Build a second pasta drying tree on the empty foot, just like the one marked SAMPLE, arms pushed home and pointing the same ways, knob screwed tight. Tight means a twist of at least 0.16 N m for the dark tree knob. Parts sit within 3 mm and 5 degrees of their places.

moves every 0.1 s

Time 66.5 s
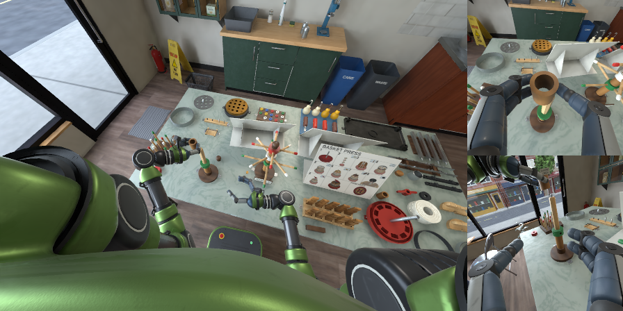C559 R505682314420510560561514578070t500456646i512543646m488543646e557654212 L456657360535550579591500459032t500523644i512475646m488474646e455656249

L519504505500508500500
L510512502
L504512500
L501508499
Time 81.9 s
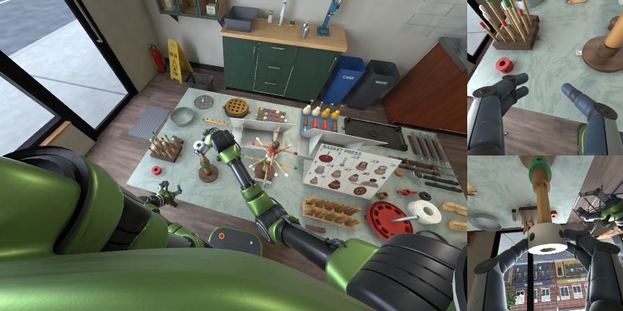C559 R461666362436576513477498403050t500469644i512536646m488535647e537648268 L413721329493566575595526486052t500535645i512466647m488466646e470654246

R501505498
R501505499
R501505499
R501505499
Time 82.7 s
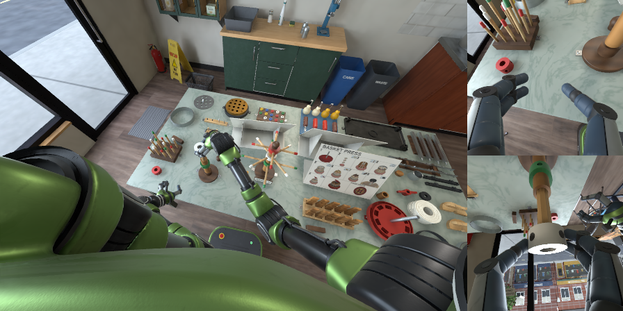C559 R461670362437576514477498403050t500469644i512536646m488535647e538649267 L413721329493566575595526486052t500535645i512466647m488466646e470654246

hold
hold
hold
R501509498
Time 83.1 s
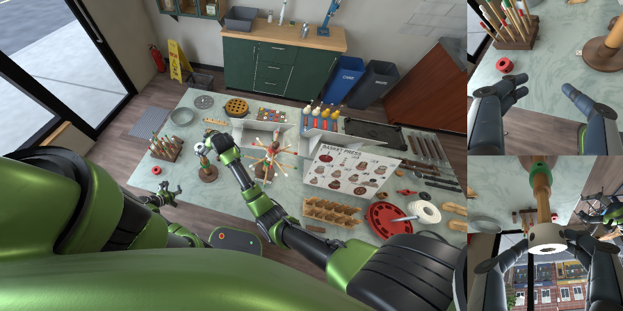C559 R461670362437576514477498403050t500469644i512536646m488535647e538649267 L413721329493566575595526486052t500535645i512466647m488466646e470654246

R501521498
R501535498
R501543499
R501545499
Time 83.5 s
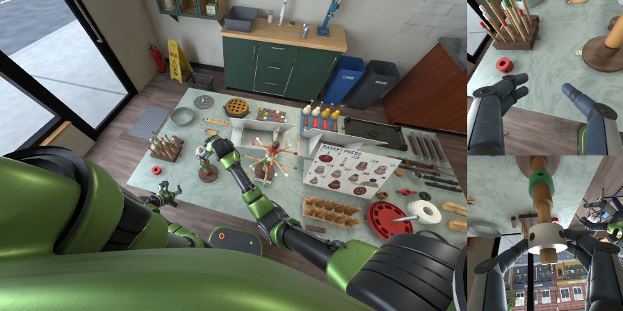C559 R461682362437576513477498403050t500469644i512536646m488535647e538649266 L413721329493566575595526486052t500535645i512466647m488466646e470654246

R501542499
R501533499
R501523498
R501513498
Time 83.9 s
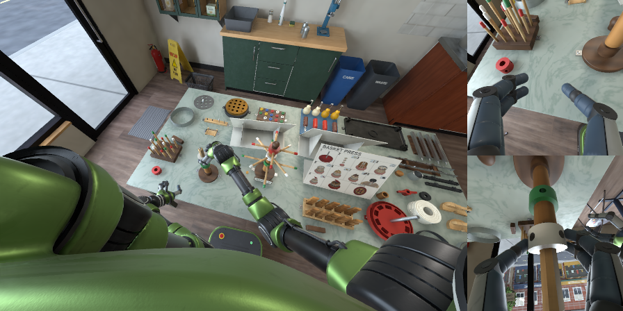C559 R461693362437576514477498403050t500469644i512536646m488535647e539650265 L413721329493566575595526486052t500535645i512466647m488466646e470654246

hold
hold
hold
Rt500521495i500484497m500477494
R501500499t500507499i500494500m500492499
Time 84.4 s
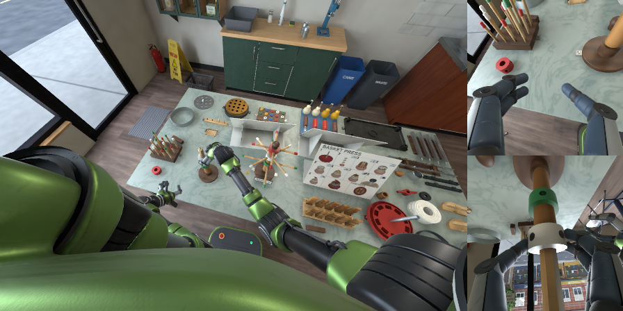C559 R461694362437576514477498403051t500468645i512536646m488535647e539650265 L413721329493566575595526486052t500535645i512466647m488466646e470654246

Rt500499500i500501500m500501500
R502500499t500498500i500502500m500502500
R508497498t500498500i500503500m500503500
R515494496t500497500i500504500m500504500
R522491495t500490500i500507500m500508500
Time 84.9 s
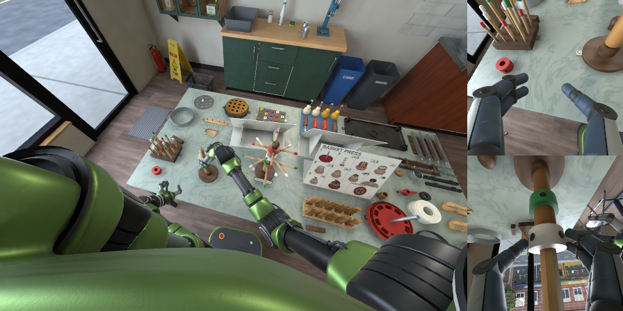C559 R463693362437576514477498403057t500465645i512539646m488539647e540650264 L413721329493566575595526486052t500535645i512466647m488466646e470654246

R525490494500500501500i500504500m500506500
R527487497499502502500t500494501m500502500
R527485500497505505500
R531478509494512510500
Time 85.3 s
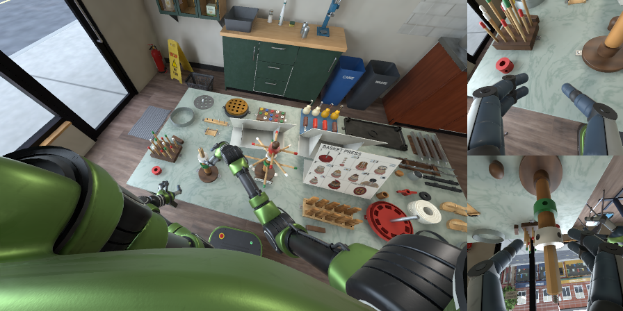C559 R471689361435575514475497403070t500456645i512543646m488544647e544652260 L413721329493566575595526486052t500535645i512466647m488466646e470654246

R536472516491519516500
R543464526488527523500
R549459531486531527500
R555455534486533529500
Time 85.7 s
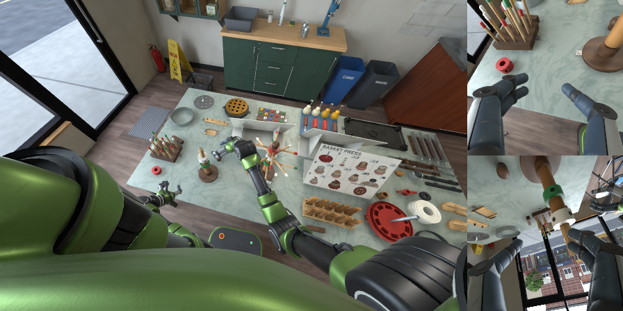C559 R484679369425561525453477415070t500456646i512543646m488543647e549653260 L413721329493566575595526486052t500535645i512466647m488466646e470654246

R558454535486533530500
R562455533487533530500
R564457531488532529500
R568460527489531528500
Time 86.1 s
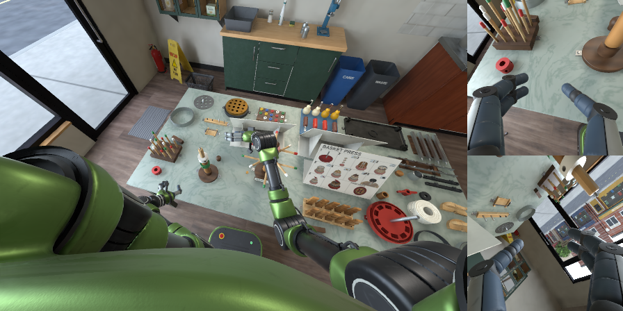C559 R504663381421539547439446442070t500456646i512543646m488543647e553653261 L412721329493566575595526486052t500535645i512466647m488466646e470654246

R571464524489531528500
R574470519489531528500
R577475515488531529500
R579482509488531528500
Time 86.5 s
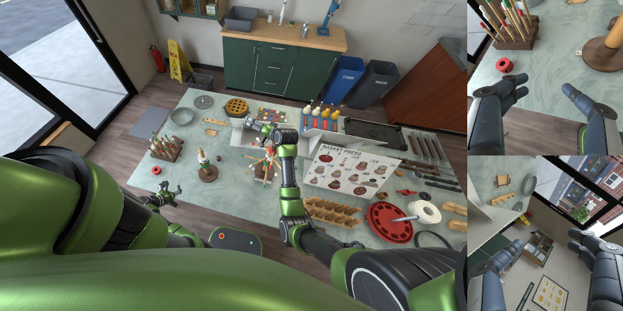C559 R529652388433521571446421472070t500456646i512543646m488543647e558653262 L412721329493566575595526486052t500535645i512466647m488466646e470654246

R581489505487531528500
R582496499487531528500
R582502494486531528500
R581509488486531528500
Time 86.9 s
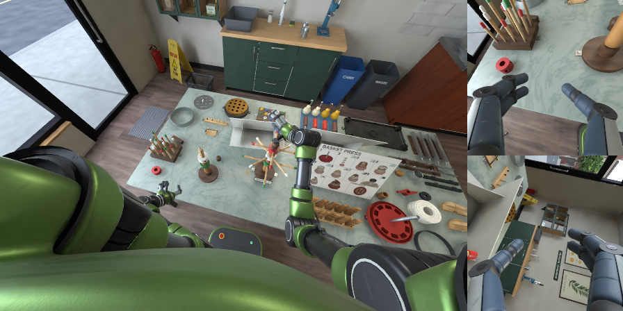C559 R557649389456515589471404501070t500456646i512543646m488543647e562653260 L412720329493566575595526486052t500535645i512466647m488466646e470654246

R579513484485531528500
R577519478485532528500
R574523474484532527500
R570528468484531527500
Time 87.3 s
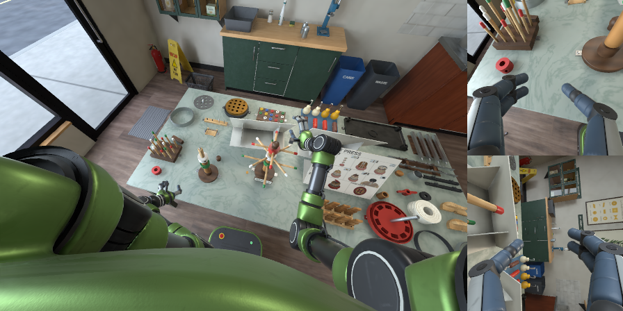C559 R584655383485521597508403523070t500456646i512543646m488543647e566654256 L412720329493566575595526486052t500535645i512466647m488466646e469654246

R567530465484531527500
R563533460484531527500
R559535456483531526500
R554538451483531526500
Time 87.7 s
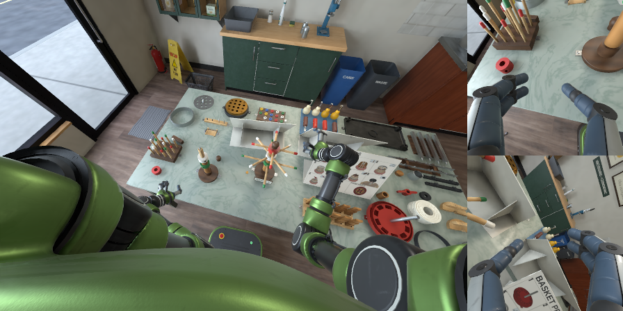C559 R607667370510538592547417529070t500456646i512543646m488543647e568655252 L412720329493566575595526486052t500535645i512466647m488466646e469654246

R550539448483531526500
R544540444482531527500
R539541441482531527500
R533542438482530526500
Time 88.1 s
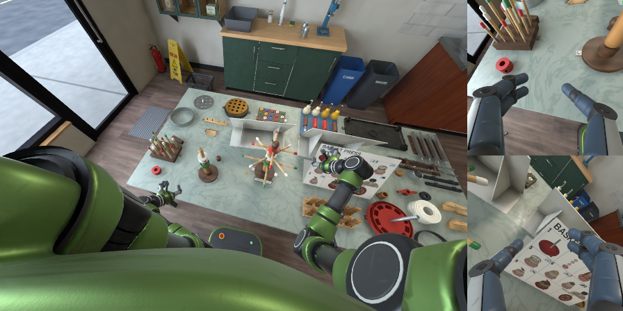C559 R623681351525561575579443520070t500456646i512543646m488543647e569655248 L412720329493566575595527486052t500535645i512466647m488466646e469654246

R528542436482530526500
R523540437482529525500
R518536440483527523500
R513530449486523519500
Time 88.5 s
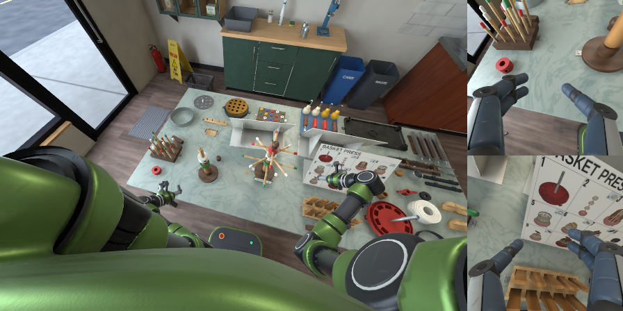C559 R631695330525581552596471499070t500456646i512543646m488543647e569656245 L412720329493566575595527486052t500535645i512466647m488466646e469654246

R510523460489518515500
R506513475493511509500
hold
R500501496
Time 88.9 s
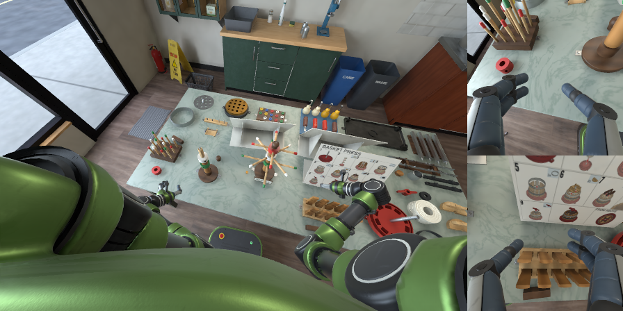C559 R633702319520589540598484485070t500456646i512543646m488543647e570656244 L412720330492566575595527486052t500535645i512466647m488466646e469654246

hold
hold
hold
hold
R498499500
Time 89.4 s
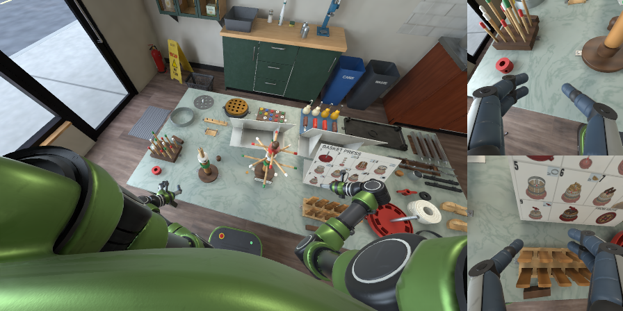C559 R633702319521589540598484485070t500456646i512543646m488543647e570656244 L412720330492566575595527486052t500535645i512466647m488466646e469654246

hold
hold
R499499499
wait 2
B500498500
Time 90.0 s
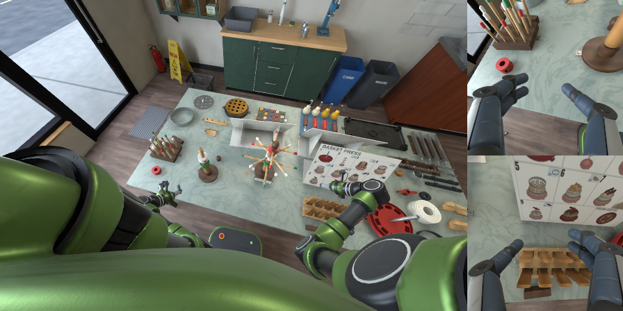C559 R633702319521589540598484485070t500456646i512543646m488543647e569656244 L412720330492566575595527486052t500535645i512466647m488466646e469654246

B501493500
B501485500
B502476500
B503468500
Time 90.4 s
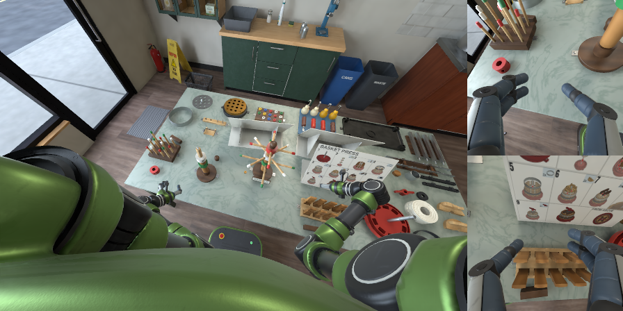C559 R634701319521589540598483485070t500456646i512543646m488543647e572656243 L413721329493566575596526486052t500535645i512466647m488466646e471654246

B504461501
B504454501
B504448501
B505443500
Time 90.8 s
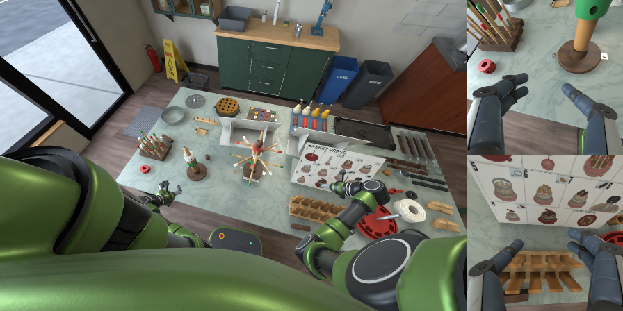C559 R633702319521589540598484485070t500456646i512543646m488543647e570656243 L413721329493566575595526486052t500535645i512466647m488466646e470654246

B505439500
B505436501
B505434501
B506432501
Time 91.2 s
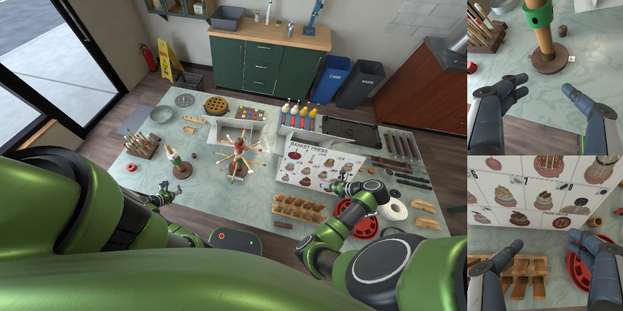C559 R633702319521589540598484485070t500456646i512543646m488543647e570656244 L412721330493566575595526486052t500535645i512466647m488466646e470654246

B506431500
B506432501
B506434501
B506437501
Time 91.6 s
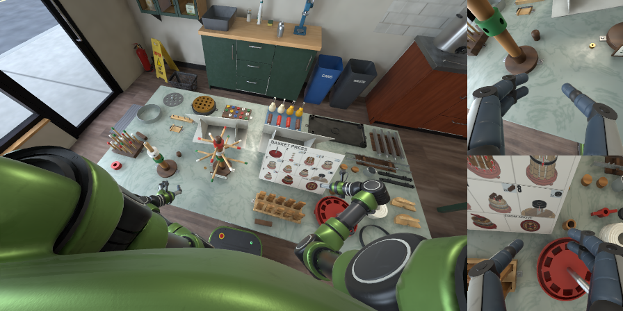C559 R633702320521589540598484485070t500456646i512543646m488543647e569656244 L412720330492566575595527486052t500535645i512466647m488466646e469654246

B505441500
B504446500
B504451501
B504458501
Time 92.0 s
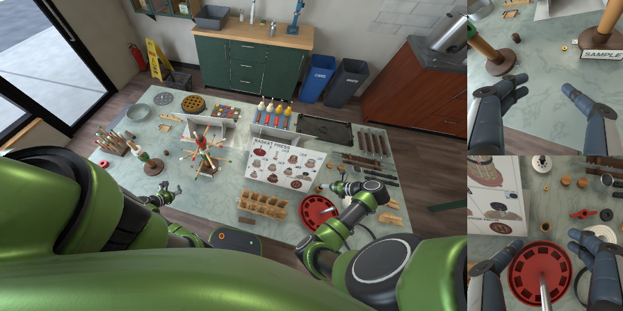C559 R632702319520589540598484485070t500456646i512543646m488543647e568656244 L412720330492566575595527486052t500535645i512466647m488466646e468654246

B503465500
B502472500
B502480500
B501489500
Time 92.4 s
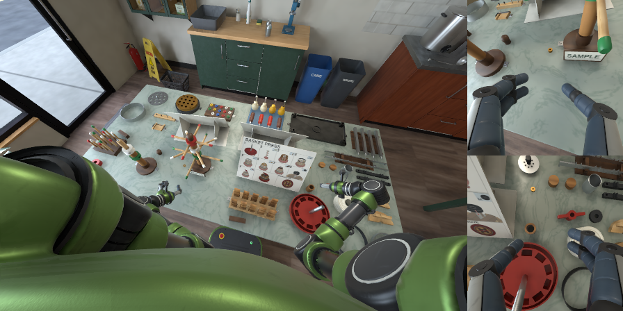C559 R632702320520589540598484485070t500456646i512543646m488543647e568656244 L411720330492566575595527486052t500535645i512466647m488466646e468654247

hold
hold
hold
hold
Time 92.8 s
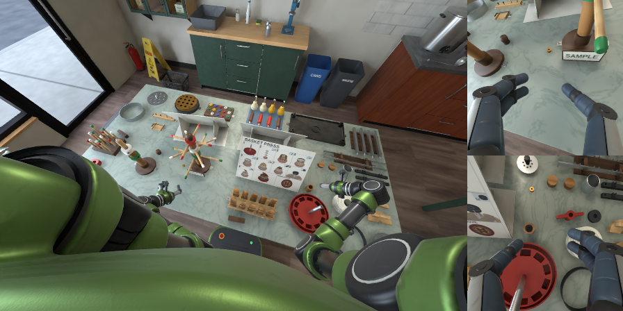C559 R633702319521589540598484485070t500456646i512543646m488543647e570656243 L412721330493566575595526486052t500535645i512466647m488466646e469654246

hold
hold
hold
hold
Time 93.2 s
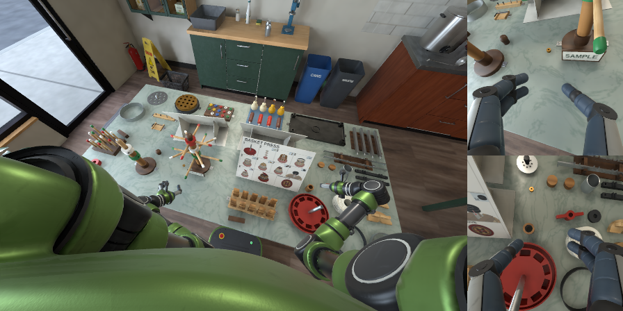C559 R633702319521589540598484485070t500456646i512543646m488543647e569656244 L412720330492566575595527486052t500535645i512466647m488466646e469654246

hold
R496509504498497502500
R493520509495494505500
R490535516492491508500
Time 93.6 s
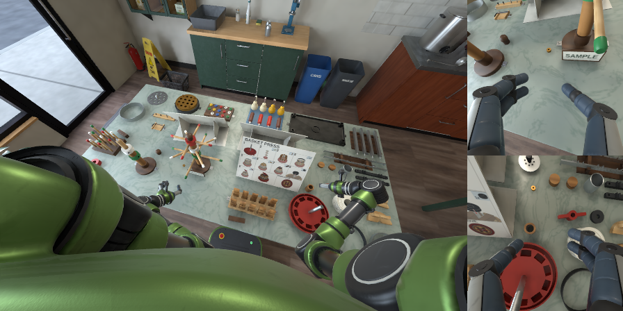C559 R632704321518591539598486488070t500456646i512543646m488543647e571655245 L413720330493566575595526486052t500535645i512466647m488466646e470654246

R489544519489489510500
R488550520489489511500
R488550518490490509500
R491544513494493506500
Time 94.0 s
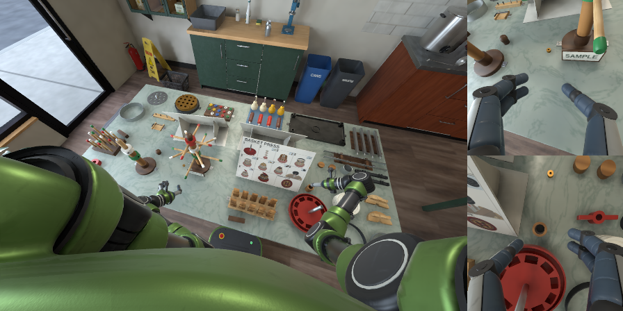C559 R628721327502596529600497502070t500456646i512543646m488543647e581652255 L412720329492566575595527486052t500535645i512466647m488466646e469654246

R494535508
R497521502499499501500
hold
hold
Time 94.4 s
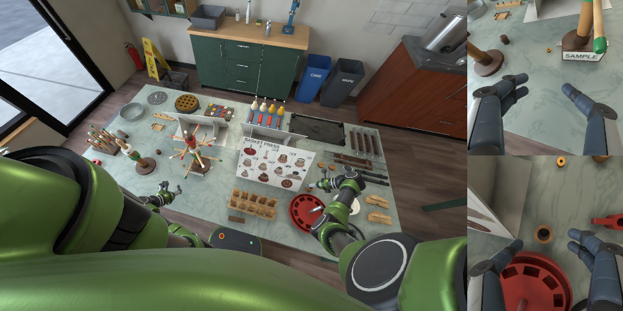C559 R627730329499597526600500505070t500456646i512543646m488543647e585649260 L412720329492566575595527486052t500535645i512466647m488466646e469654246

hold
hold
R499508501t500505500i500495500m500495500
R498517502
